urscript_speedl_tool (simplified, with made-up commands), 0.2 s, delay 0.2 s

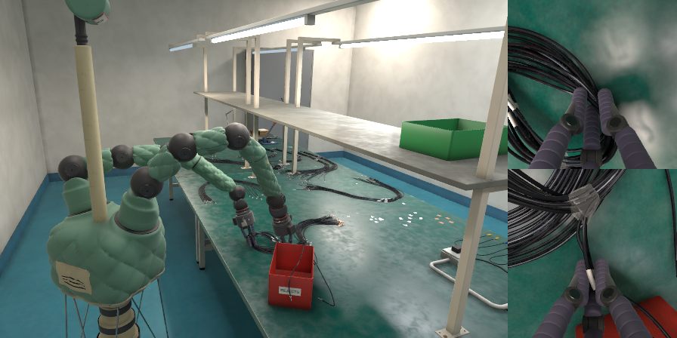R 163 768 1400, 26 97 2, 95 -26 18, 6. L 8 788 1498, 30 93 -19, -86 18 -48, 14. Camera 807, 0 28 96, 100 -2 0

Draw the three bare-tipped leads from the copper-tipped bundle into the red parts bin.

right: speedl(in_tool([-0.070, 0.169, -0.113, -0.33, -0.07, -0.31]), a=5)
right: rq_move(255)
left: speedl(in_tool([0.000, 0.000, 0.000, 0.00, 0.00, 0.00]), a=5)
left: rq_move(254)
